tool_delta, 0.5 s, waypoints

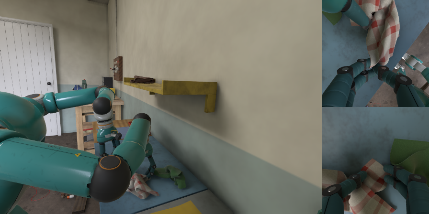R -64 410 602, 2 100 0, 97 -2 25, 32, tips 0 -25 145, 12 24 146, -12 25 146. L -198 351 621, 13 99 5, -61 12 -78, 0, tips 0 2 145, 12 -8 148, -12 -3 146. Base. Camera 427, 1 18 98, 100 -4 0

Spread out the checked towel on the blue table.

R499499504500500500487t500507500i500493500m500494500 L500500500t500486493i500514493m500507497 B500500500
